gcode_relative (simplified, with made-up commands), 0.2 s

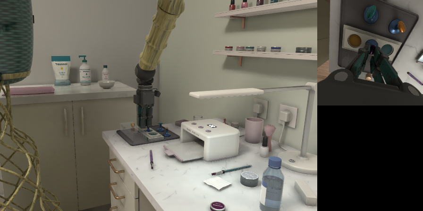R 614 -75 59, 0 0 -100, -3 -100 0, 13. Camera 126 -1118 394, 46 86 -22, 88 -47 1

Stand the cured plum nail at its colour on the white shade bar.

G91 G1 X0.0 Y0.0 Z0.0 A0.0 B0.0 C0.0 S26.8
